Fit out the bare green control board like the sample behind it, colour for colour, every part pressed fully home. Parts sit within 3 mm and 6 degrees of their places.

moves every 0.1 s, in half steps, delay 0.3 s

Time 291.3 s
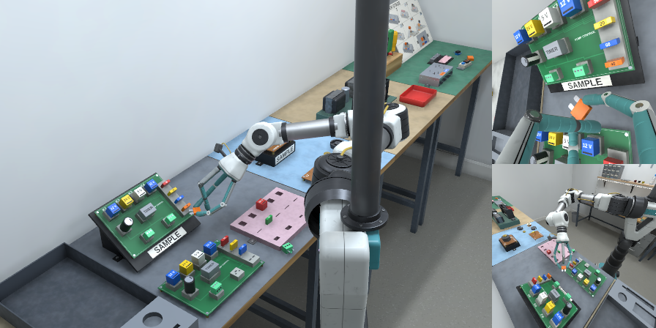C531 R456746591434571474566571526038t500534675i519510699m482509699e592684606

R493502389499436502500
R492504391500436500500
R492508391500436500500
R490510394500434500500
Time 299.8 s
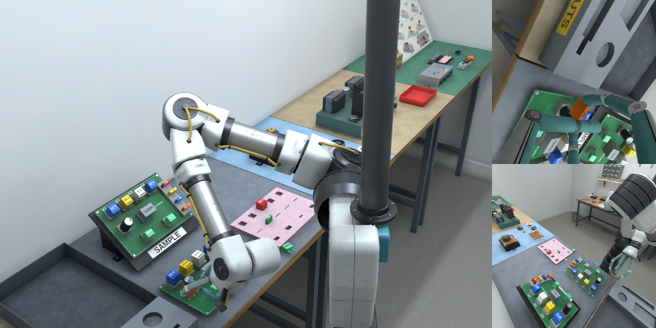C531 R463756520446574540441432544038t500534675i518510701m481510700e462648551

B466444501
B467446501
B470449501
B474455502
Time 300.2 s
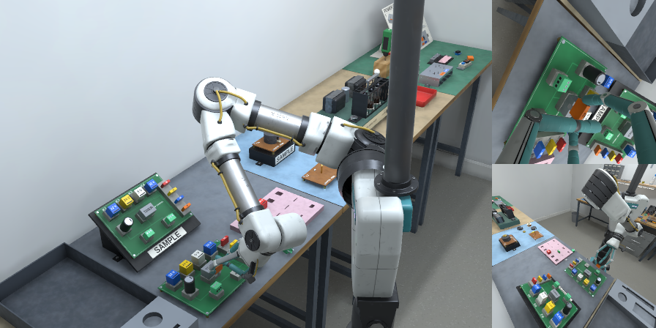C531 R481756545446574540441433544038t500534675i518510701m481510700e482648577

B478462501
B482471501
B488481500
B495491500
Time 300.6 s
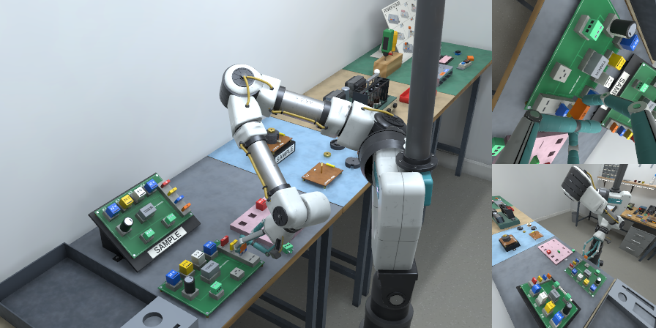C531 R494756562445574539441433544038t500534675i518510701m481510700e493648591

hold
hold
hold
hold
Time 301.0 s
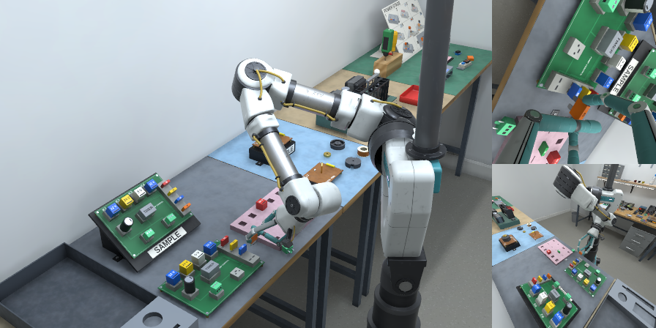C531 R500756571445574539441433544038t500534675i518510701m481510700e499649598

hold
hold
hold
hold
